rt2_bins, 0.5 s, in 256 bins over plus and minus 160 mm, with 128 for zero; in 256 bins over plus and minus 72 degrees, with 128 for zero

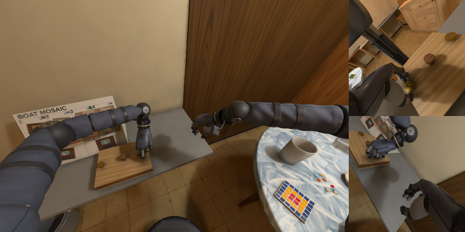R 483 -124 174, 0 0 -100, 70 71 0, 21, tips 15 29 124, 24 64 125, 6 64 125, -10 40 66, -22 39 60. L 458 159 65, 0 0 -100, 100 3 0, 32, tips 15 -23 124, 25 -68 125, 7 -70 125, -10 -42 57, -22 -42 51. Base. Camera 133 -1 617, 73 0 -68, -1 -100 0

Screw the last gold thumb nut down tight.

0 128 128 128 128 128 128 200 128 128 128 128 128 128 128 128 128 128 128 128 128 128 128 129 126 128 127 128 180 165 128 129 128 127 127 128 127 128 128 128 129 132 128 130 133 128 128 128
